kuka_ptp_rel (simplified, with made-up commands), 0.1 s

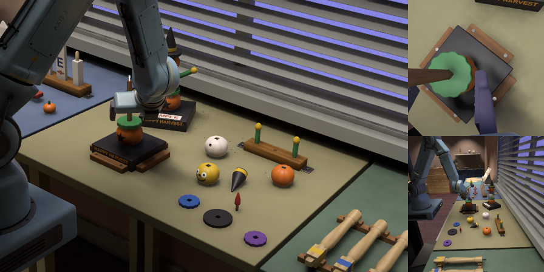R joints 24 31 8 132 80 38 19, 496 -21 113, 42 49 -77, 76 -66 0, 71. Torso joints 486. Camera -616 -949 817, 73 50 -46, 58 -81 5

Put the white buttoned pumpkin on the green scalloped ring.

PTP_REL {A1 0.61, A2 0.68, A3 -1.19, A4 -2.77, A5 -3.18, A6 0.88, A7 3.32}
